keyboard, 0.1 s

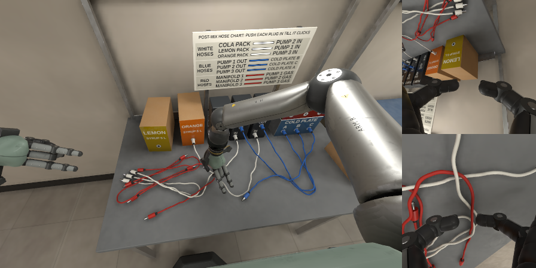R 46 672 359, -8 98 -16, 66 -6 -75, 21, tips 0 -22 128, 23 101 131, 0 16 129, -23 99 132. L -441 407 305, 32 74 59, -88 0 47, 25, tips 0 22 129, 23 -101 130, 0 -21 130, -23 -101 131. Base. Camera 740, 0 74 67, 100 0 0

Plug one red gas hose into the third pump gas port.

R> a1 f5 s1 z4 thumb 0 0 1 index 0 1 0 ring 0 2 -2 L> x1
